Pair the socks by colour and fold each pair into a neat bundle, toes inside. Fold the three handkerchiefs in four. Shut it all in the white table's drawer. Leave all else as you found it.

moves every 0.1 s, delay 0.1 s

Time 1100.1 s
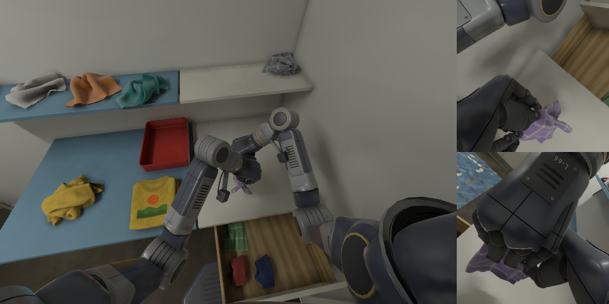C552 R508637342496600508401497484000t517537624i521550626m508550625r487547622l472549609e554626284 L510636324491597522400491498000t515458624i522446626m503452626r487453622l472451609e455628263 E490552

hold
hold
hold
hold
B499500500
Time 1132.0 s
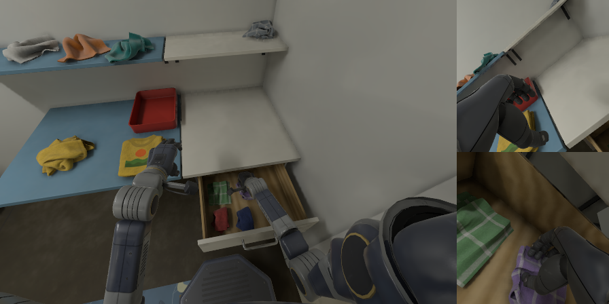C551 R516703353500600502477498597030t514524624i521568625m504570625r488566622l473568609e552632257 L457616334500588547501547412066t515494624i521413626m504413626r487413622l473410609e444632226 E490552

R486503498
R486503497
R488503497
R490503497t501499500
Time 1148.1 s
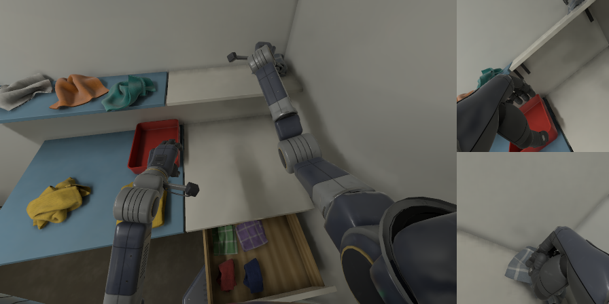C553 R532587442513582556518443580000t521545580i517548625m506543574r490540566l478538560e544589321 L457616336501588547499547412066t515494624i521413626m504413626r487413622l473410609e442631227 E490552

R499501500
hold
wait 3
R500499497
R500498497
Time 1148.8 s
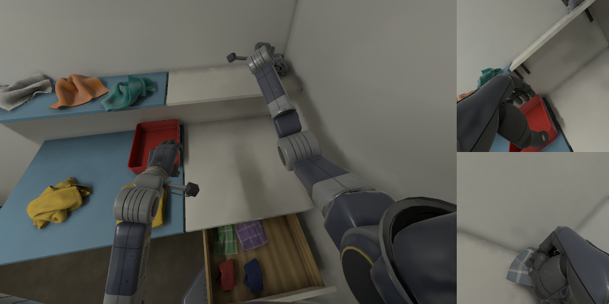C553 R532588443513582556518442580000t521545580i517548625m506543574r490540566l478538560e544587322 L457616336501588547499547412066t515494624i521413626m504413626r487413622l473410609e441631227 E490552

hold
hold
hold
R499502498
R498505498
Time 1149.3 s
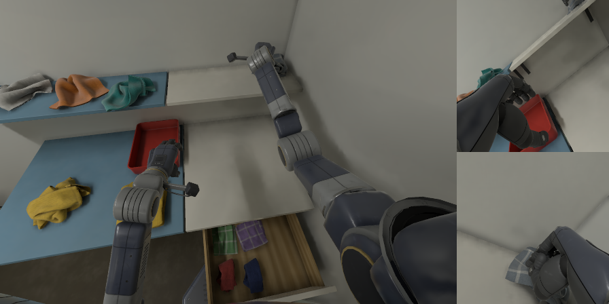C553 R532587443513582556518443580000t521545580i517548625m506543574r490540566l478538560e544588322 L457616336501588547499547412066t515494624i521413626m504413626r487413622l473410609e441631228 E490552

R498508498
R498509498
R498510498
R497509498
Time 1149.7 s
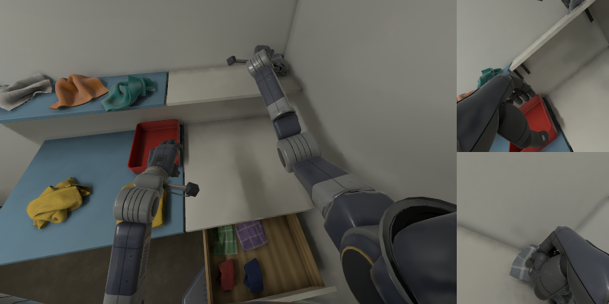C553 R532590443513582556518442580000t521545580i517548625m506543574r490540566l478538560e544589321 L457616336501588547499547412066t515494624i521413626m504413626r487413622l473410609e441631227 E490552

R498508498
R498506498
hold
hold
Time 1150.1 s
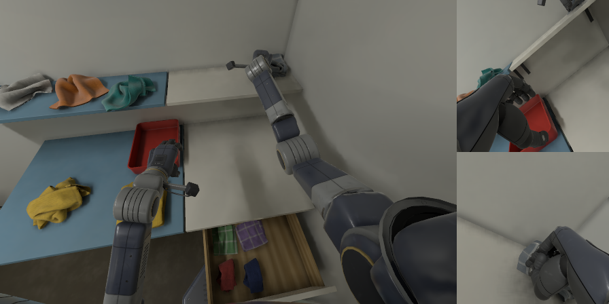C553 R531595444513582556518443580000t521545580i517548625m506543574r490540566l478538560e543590320 L457616336501588547499547412066t515494624i521413626m504413626r487413622l473410609e442631227 E490552

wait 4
R500498497
hold
hold
R499500498
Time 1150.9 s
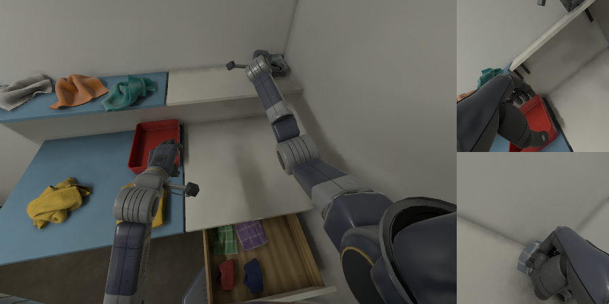C553 R531594443513582556518442580000t521545580i517548625m506543574r490540566l478538560e543590320 L457616336501588547499547412066t515494624i521413626m504413626r487413622l473410609e442631227 E490552

hold
R499500498
R500501498
R500502498
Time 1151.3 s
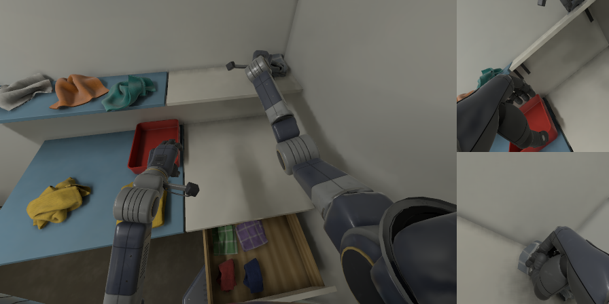C553 R531595443513582556518443580000t521545580i517548625m506543574r490540566l478538560e543590320 L457616336501588547499547412066t515494624i521413626m504413626r487413622l473410609e442631227 E490552

R500502499
R500502499
R500503498
hold
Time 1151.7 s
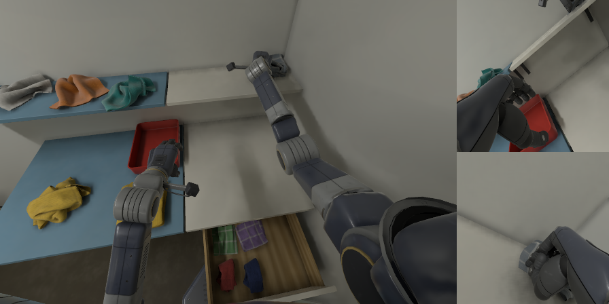C553 R532596444513582556518442580000t521545580i517548625m506543574r490540566l478538560e543590321 L457616336501588547499547412066t515494624i521413626m504413626r487413622l473410609e442631228 E490552

hold
R499503498
R497503497499499500500
R494504496499498500500
R491504494499497500500i500498499
R487504492499496500500
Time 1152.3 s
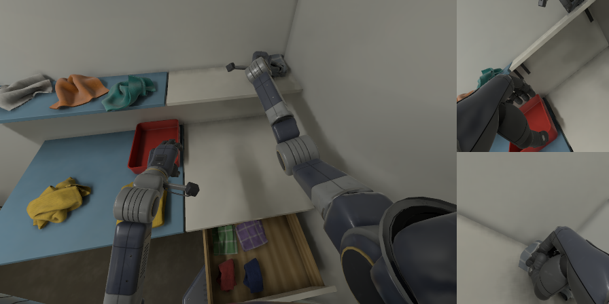C553 R531596444512582556517442580000t521545580i517550625m506543574r490540566l478538560e543591320 L457616336501588547499547412066t515494624i521413626m504413626r487413622l473410609e441631228 E490552

R486504491499496500500i501496499
R485506490499495500500
R485506490499495500500i500499500
R486507490499495500500i500497499
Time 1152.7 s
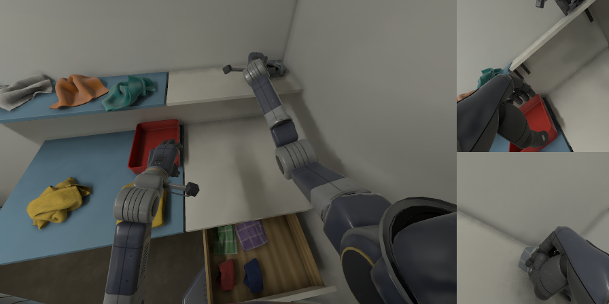C553 R525596441508582557512442581000t521544580i517549625m506543574r490540566l478538560e543594319 L457616336501588547499547412066t515494624i521413626m504413626r487413622l473410609e441631228 E490552

R486507490499495500500
R486507490499495500500i501494498
R485507489499494500500i501493498
R485507489498493500500i501492497
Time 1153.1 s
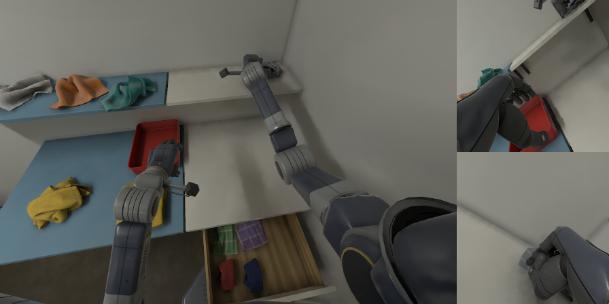C553 R519596437504582558506442581000t521544580i517552626m506543574r490540566l478538560e543597317 L457616336501588547499547412066t515494624i521413626m504413626r487413622l473410609e441631228 E490552

R486507489498493500500i502491497
R487508488499493500500i502491497
R487509488499493500500i501495498
R486509488498493499500i500495498
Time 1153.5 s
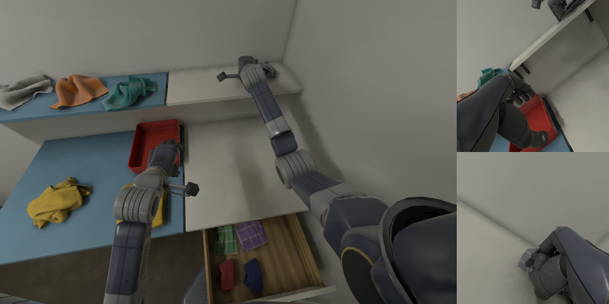C553 R513596433498581558497442581000t521544580i518548625m506543574r490540566l478538560e544600315 L457616336501588547499547412066t515494624i521413626m504413626r487413622l473410609e441631228 E490552

R486509487498493499500
R487509487498493500500i501496499
R487509487498492500500
R488509486498492499500i501496498
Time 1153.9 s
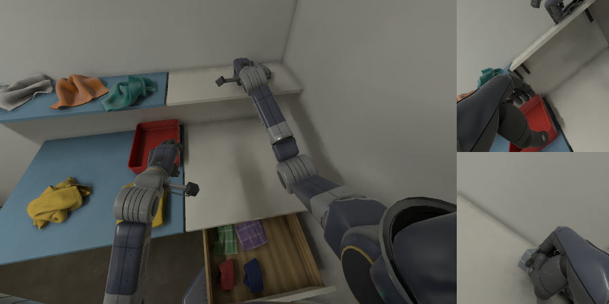C553 R508596428492581558489442581000t521544580i517548624m506543574r490540566l478538560e545603313 L457616336501588547499547412066t515494624i521413626m504413626r487413622l473410609e441631228 E490552

R489509486498492499500i501494498
R489508486498492500500i501493497
R489509485498492500500i500495498
R490509484499491500500i501493497
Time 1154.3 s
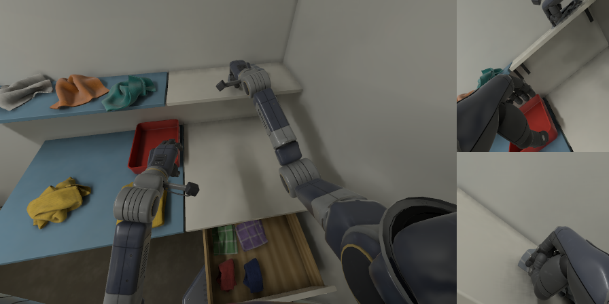C553 R503596423485582556479442579000t521544580i517549625m506543574r490540566l478538560e547605311 L457616336501588547499547412066t515494624i521413626m504413626r487413622l473410609e441631228 E490552

R490509484499491499500i501493497
R490509484498491499500i502489496
R492509484498491499500
R492509484498491499500
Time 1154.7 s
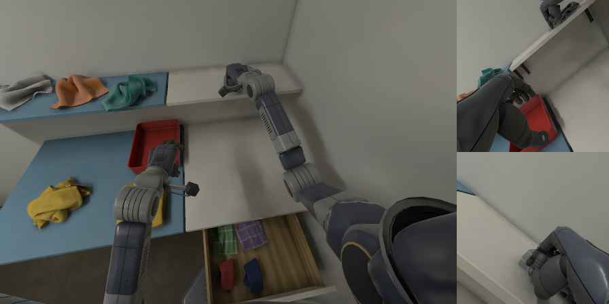C553 R499596417478581554470442575000t521544580i517550625m506543574r490540566l478538560e550607309 L457616336501588547499547412066t515494624i521413626m504413626r487413622l473410609e441631228 E490552

R493509483498492499500i501491497
R494510482498492500500i502490496
R495510483498492500500
R495509485498492499500
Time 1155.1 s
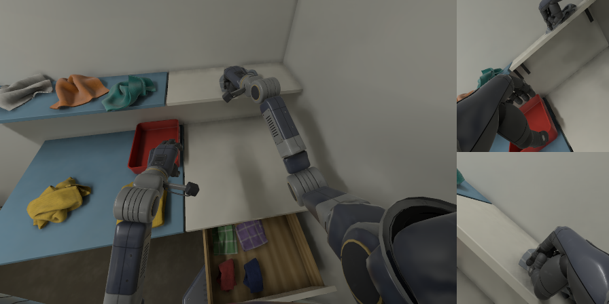C553 R497596411473581552462442572000t521544580i517551625m506543574r490540566l478538560e553609307 L457616336501588547499547412066t515494624i521413626m504413626r487413622l473410609e441631228 E490552

R496509487498493499500
R497510490498495499500i501489496
R497510493
hold
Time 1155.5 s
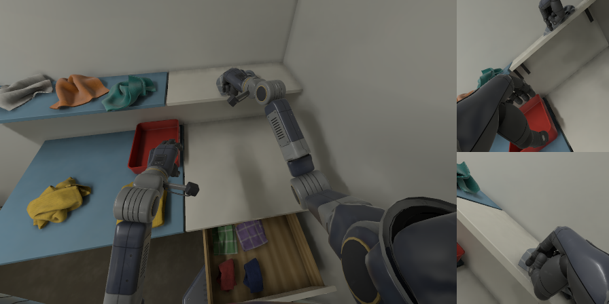C553 R496596406467581548455441567000t521544580i517550625m506543574r490540566l478538560e556611305 L457616336501588547499547412066t515494624i521413626m504413626r487413622l473410609e441631228 E490552

Ri502488495
Ri502488495
R498510498i502488495
Ri502487495
R498509498
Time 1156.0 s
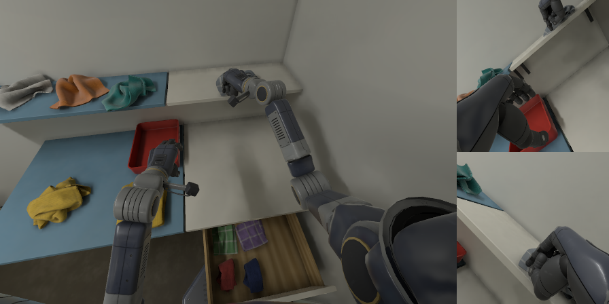C553 R496596405466581548455441567000t521544580i517549625m506543574r490540566l478538560e556611305 L457616336501588547499547412066t515494624i521413626m504413626r487413622l473410609e441631228 E490552

R498507498498499498500
R498504499
R498503501497499498500
R499501503498499498500i502491496
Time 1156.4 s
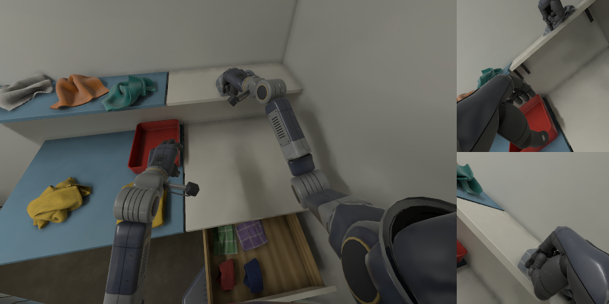C553 R496595405467582547453442567000t521544580i518545623m506543574r490540566l478538560e556610306 L457616336501588547499547412066t515494624i521413626m504413626r487413622l473410609e441631228 E490552

R499501506i502491496
R499502508i501496498
R499504506i500498499
R499507503i500499499
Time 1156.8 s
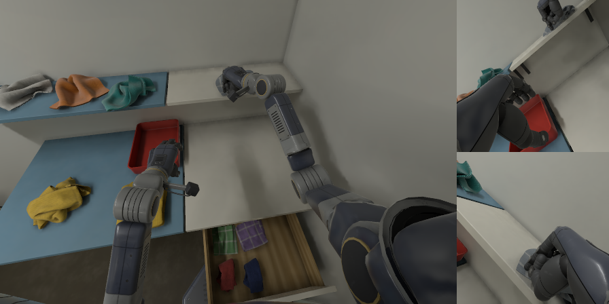C553 R496595408468583545452444568000t521543580i518541622m506543574r490540566l478538560e555607308 L457616336501588547499547412066t515494624i521413626m504413626r487413622l473410609e442631228 E490552

R499510502i500499500
R499513501499500499500i499500500
hold
R499513500i500498499
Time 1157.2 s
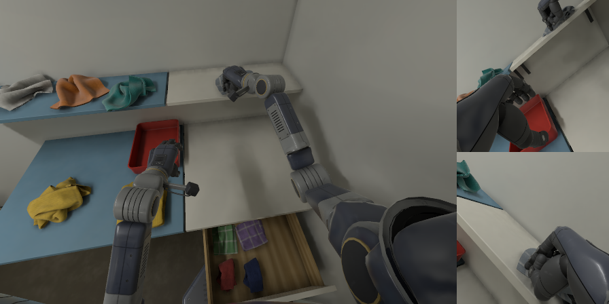C553 R496595410467582546452443567000t521543580i518543623m506543574r490540566l478538560e555607309 L457616336501588547499547412066t515494624i521413626m504413626r487413622l473410609e441631229 E490552

R499513498i500499499
R499513496i499500500
R499512492i500499499
R499512488
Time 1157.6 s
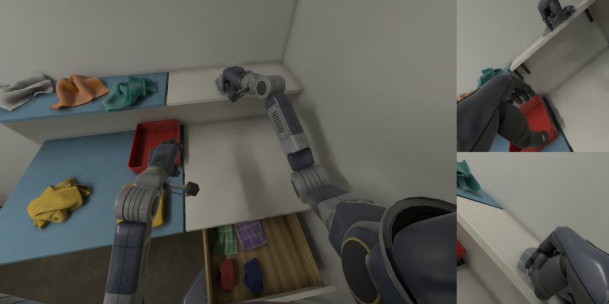C553 R496596409467582546452443567000t521544580i518545624m506543574r490540566l478538560e555608309 L457616336501588547499547412066t515494624i521413626m504413626r487413622l473410609e441631229 E490552

R498511486i500496499
R498510486
R499509486
R499509486i502488496
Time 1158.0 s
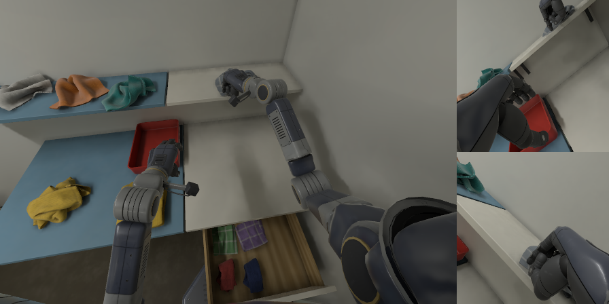C553 R496596404467582547453443567000t521544580i516555627m506543574r490540566l478538560e556611305 L457616336501588547499547412066t515494624i521413626m504413626r487413622l473410609e441631228 E490552

R499508488i502487496
R499508491i502486495
R498509494i502486495
R498509496i502485495
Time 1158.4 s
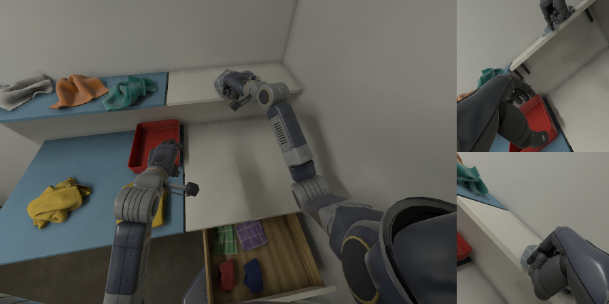C553 R497596400467582547453443567000t521544580i516554626m506543574r490540566l478538560e556613303 L457616336501588547499547412066t515494624i521413626m504413626r487413622l473410609e441631228 E490552

Ri502486495
Ri503485495
Ri502486495
R498509498i503485495
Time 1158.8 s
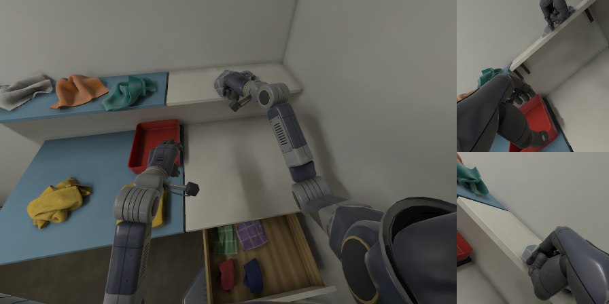C553 R497596399467582547453443567000t521544580i516553626m506543574r490540566l478538560e556613302 L457616336501588547499547412066t515494624i521413626m504413626r487413622l473410609e441631228 E490552

R498506498i502485494
R498502498
R498497499i502487495
R499492500
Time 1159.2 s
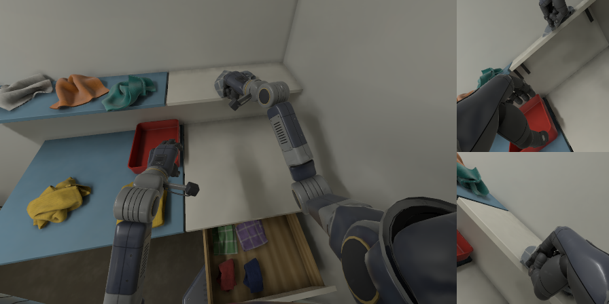C553 R497596399468583546452444567000t521544580i517546624m506543574r490540566l478538560e556613303 L457616336501588547499547412066t515494624i521413626m504413626r487413622l473410609e442631228 E490552

R499488504i500498499
R499488507i499504501
R499493510i499506502
R499499513i499506502
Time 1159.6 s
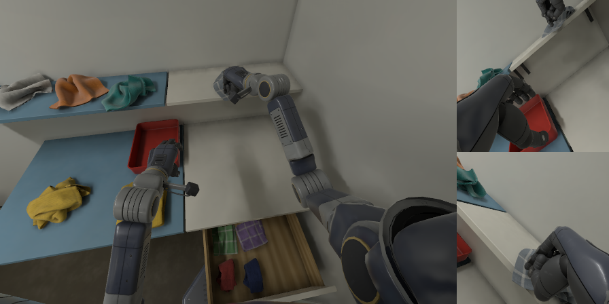C553 R496592401468583545452445568000t521543581i518542623m506543574r490540566l478538560e556609306 L457616336501588547499547412066t515494624i521413626m504413626r487413622l473410609e441631228 E490552

R500505512
R500509509i500502501
R500511504
R499512500
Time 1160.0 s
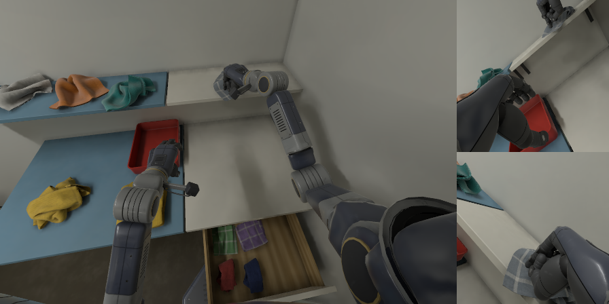C553 R497593407468583545452445568000t521544580i518546624m506543574r490540566l478538560e556607308 L457616336501588547499547412066t515494624i521413626m504413626r487413622l473410609e441631228 E490552

R499511498i500501500
R499511498
R499511499i499500500
hold
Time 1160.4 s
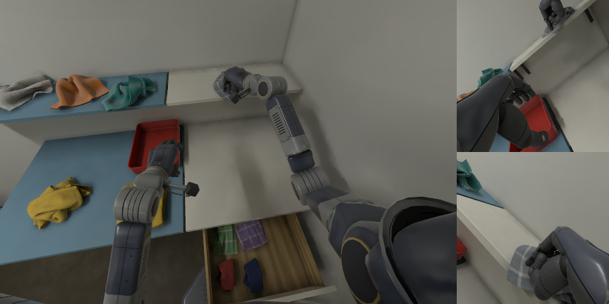C553 R497596408467583546452443567000t521544580i517549625m506543574r490540566l478538560e555609307 L457616336501588547499547412066t515494624i521413626m504413626r487413622l473410609e441631228 E490552

Ri499501500
Ri500497499
hold
hold
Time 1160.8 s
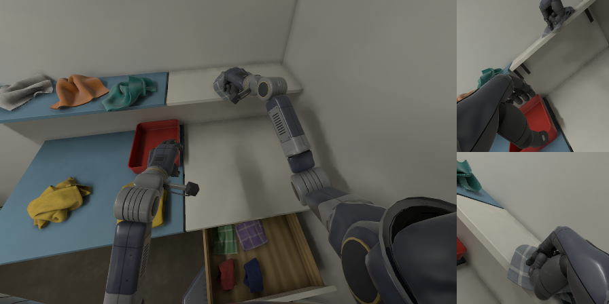C553 R497596408467582546452443567000t521544580i517550625m506543574r490540566l478538560e555609308 L457616336501588547499547412066t515494624i521413626m504413626r487413622l473410609e441631229 E490552

Ri500497499
hold
Ri500496499
hold
Ri501495498
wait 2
Ri500497499
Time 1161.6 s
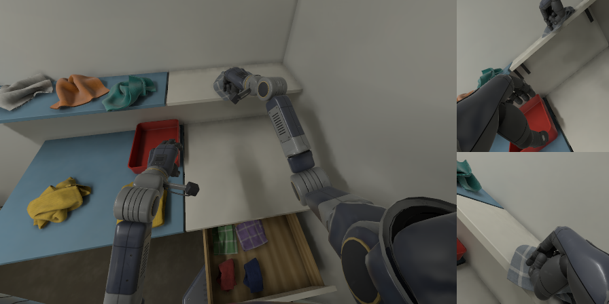C553 R497596408467582546452443567000t521544580i517550625m506543574r490540566l478538560e555609307 L457616336501588547499547412066t515494624i521413626m504413626r487413622l473410609e441631229 E490552

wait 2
Ri501495499
hold
Ri501493497
Ri501492497
hold
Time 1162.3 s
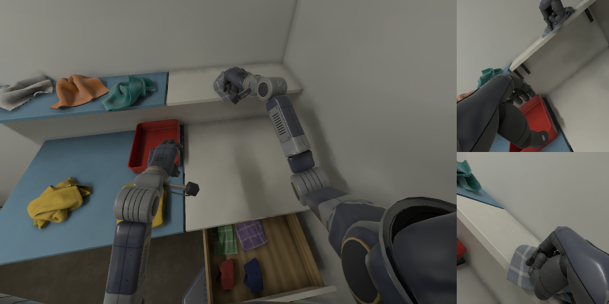C553 R497596408467582547453443567000t521544580i517550625m506543574r490541566l478538560e555609308 L457616336501588547499547412066t515494624i521413626m504413626r487413622l473410609e441631229 E490552

Ri501493497
R499511498
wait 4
Ri501494498
hold
hold
Ri501494498
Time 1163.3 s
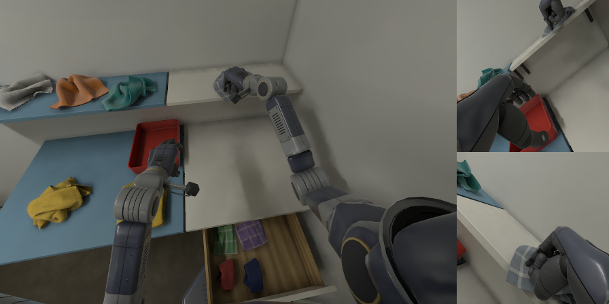C553 R497596408467582547453443567000t521544580i517549625m506543574r490541566l478538560e555609307 L457616336501588547499547412066t515494624i521413626m504413626r487413622l473410609e442631228 E490552

hold
hold
Ri501493497
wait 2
Ri501494498
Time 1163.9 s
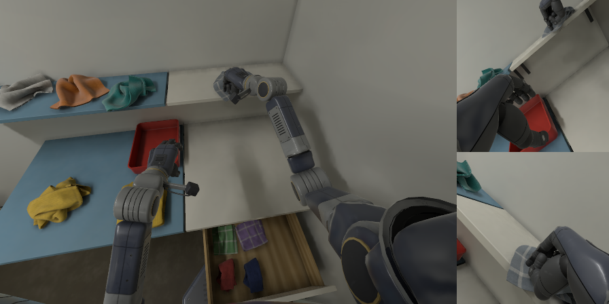C553 R497596408467582547453443567000t521544580i517549625m506543574r490541566l478538560e555609307 L457616336501588547499547412066t515494624i521413626m504413626r487413622l473410609e441631229 E490552

R499510498i501494498
R499510494
R499510491i502491497
R498509489i502490497
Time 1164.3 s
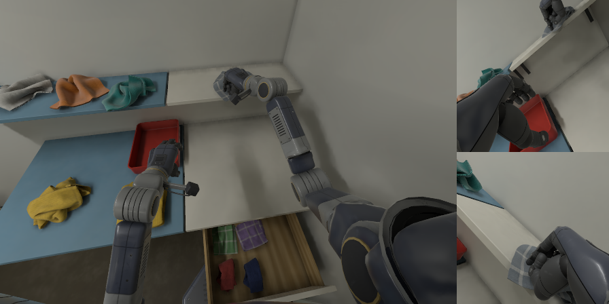C553 R497596407467582547452443567000t521544580i517552626m506543574r490541566l478538560e555609307 L457616336501588547499547412066t515494624i521413626m504413626r487413622l473410609e441631228 E490552

R497509488
R498509488i501487495
R498509490
Ri502490496
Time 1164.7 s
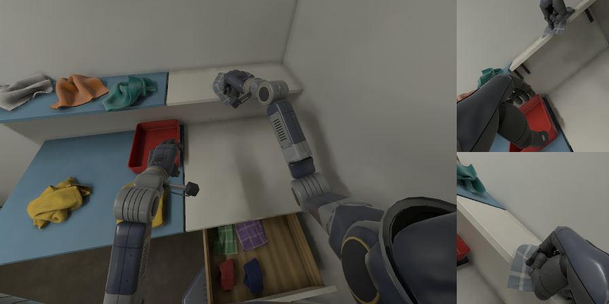C553 R497596403467582547453443567000t521544580i517548625m506543574r490541566l478538560e556612304 L457616336501588547499547412066t515494624i521413626m504413626r487413622l473410609e441631228 E490552

R499510497
Ri501492497
Ri501492497
hold
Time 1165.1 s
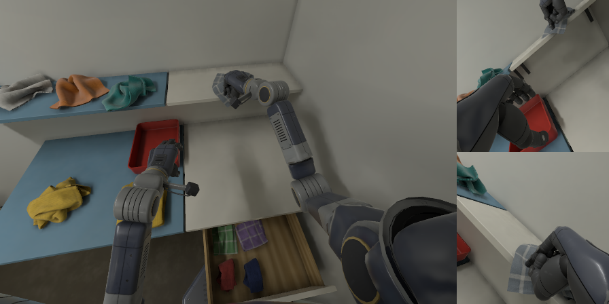C553 R497596402467582547452443567000t521544580i517547624m506543574r490541566l478538560e556612304 L457616336501588547499547412066t515494624i521413626m504413626r487413622l473410609e441631228 E490552

Ri501492497
hold
hold
Ri501492497
hold
Ri501493497
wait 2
Ri501492497
hold
Ri501493497
Ri501494497
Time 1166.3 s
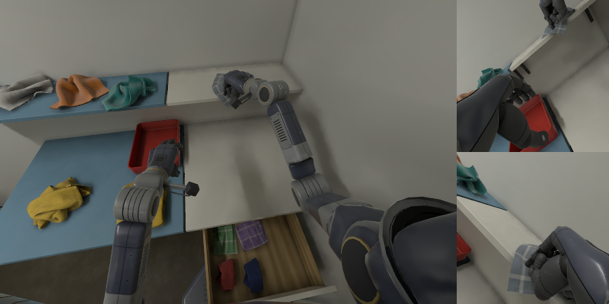C553 R497596402467582546452443567000t521544580i517547624m506543574r490541566l478538560e556612304 L457616336501588547499547412066t515494624i521413626m504413626r487413622l473410609e442631228 E490552

Ri501495498
Ri501493497
Ri501494497
Ri501494497
hold
Ri501495497
Ri501496498
hold
Ri500497498
Ri500497498
Ri500498499
hold
Ri500499499
Ri500499499
Ri500500499
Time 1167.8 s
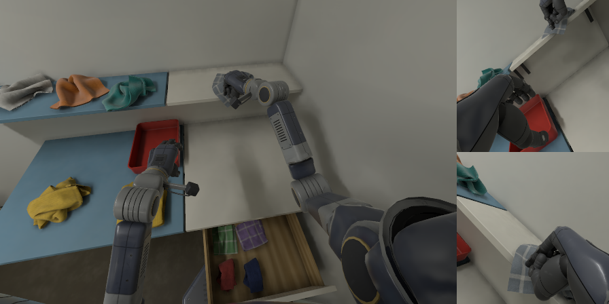C553 R497596402467582547452443567000t521544580i517547624m506543574r490541566l478538560e556612304 L457616336501588547499547412066t515494624i521413626m504413626r487413622l473410609e441631229 E490552

Ri500501500
hold
Ri499502500
Ri499502500
Ri499503500
Ri499503500
Ri499504500
hold
Ri499504501
hold
Ri499504501
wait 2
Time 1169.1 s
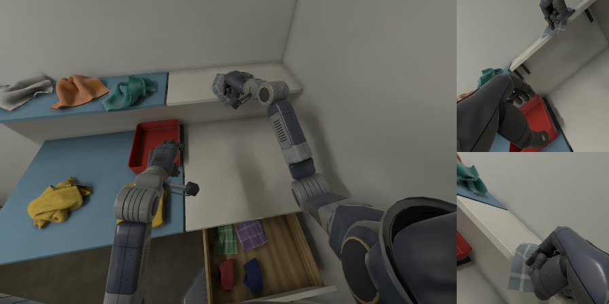C553 R497596402467582546452443567000t521544580i517551625m506543574r490541566l478538560e556612304 L457616336501588547499547412066t515494624i521413626m504413626r487413622l473410609e441631229 E490552

Ri499504500
hold
hold
Ri499501500
hold
hold
hold
hold
hold
Ri500500499
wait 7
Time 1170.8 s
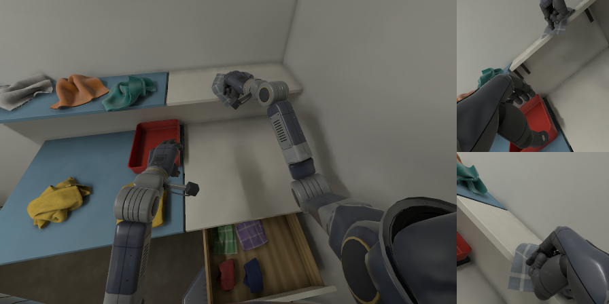C553 R497596402467582546452443567000t521544580i517551625m506543574r490541566l478538560e556612304 L457616336501588547499547412066t515494624i521413626m504413626r487413622l473410609e441631229 E490552

hold
hold
hold
hold
Ri500500499
hold
hold
hold
hold
Ri500500499
hold
hold
hold
hold
Ri500499499
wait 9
Ri500499499
hold
hold
hold
hold
Ri500499499
Ri500499499
Ri500499499
Ri500499499
Ri500499499
Ri500499499
Ri500499499
Ri500499499
Ri500499499
Ri500499499
Ri500499499
Ri500499499
Ri500499499
R499507499i500499499 L500500502501500500500t500494500i500504500m500505500r500505500l500504500
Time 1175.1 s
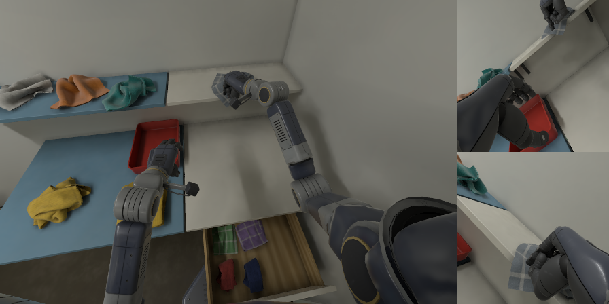C553 R497596402467582546452443567000t521544580i517551625m506543574r490541566l478538560e556612304 L457616336501588547499547412066t515494624i521413626m504413626r487413622l473410609e441631228 E490552

R499503499i500499499 L504499507504500500500
R499497500 L508497513508499500500i500504500m500505500r500505500l500504500
R500489499i500499499 L511496517511498500500i500501500m500501500r500503500l500503500
R501485498 L513495519512499500500t501486499i500507500m500504499
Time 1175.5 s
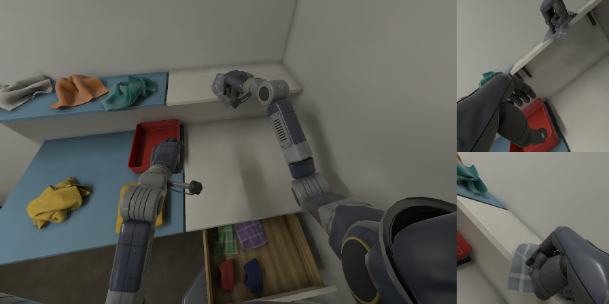C553 R497596402468583545452444568000t521544580i517549625m506543574r490541566l478538560e556611304 L459615340500585553500553415056t515488624i521417626m504418626r487418622l473415609e441631228 E490552

R501484497i500501500 L514494519514499500500t500497500i500501500m500501500
R504489496i500501500e506495504 L515494519514499500500t501487498i500507499m500505499
R509495493501501501500 L517494518512500501500t500506500i500499499m500499500
R516498490502502501500i500501500 L517494517510500501500i500499500m500499500
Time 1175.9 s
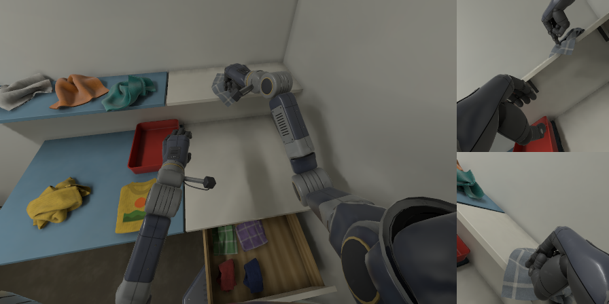C553 R498590401468583545452445568000t521544580i518546624m506543574r490541566l478538560e557609306 L465612349499573568501568427045t515481624i521421625m504420625r488419622l473417609e441632230 E490552

R524500485503502501500 L516494515509500500500
R531500480503502502500i500501500 L515493514509500500500
R535499477502502502500 L515493513509500500500
R535499476502502501500i500501500 L515494513509500500500
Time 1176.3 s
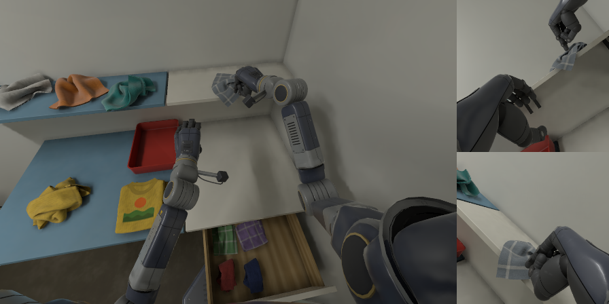C553 R509590395468581549455441567000t521544580i518545624m506543574r490541566l478538560e561614299 L473608357498563578501578437051t515486624i521420625m504419625r488419622l473417609e442632236 E490552

R532500476502502501500 L515496513509500500500
R527502477502502501500 L514496512508500500500
R522503478501502501500i500501500 L513496511506499500500
R518507479501503500500 L513497511505499500500
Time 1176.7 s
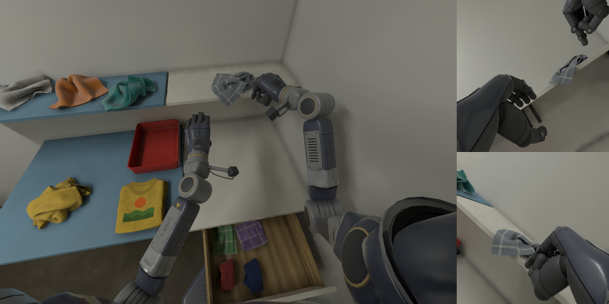C553 R523589385468578553459437566000t521544580i518545624m506543574r490541566l478538560e564621288 L480606364498552585501585448052t515486624i521420625m504419625r488419622l473417609e444632242 E490552

R516514480501503500500 L512498511504499500500
R515520480500503500500 L512498510504499500500
R514525479500503500500 L513498509504499500500
R513529479501503500500 L512499509503498500500
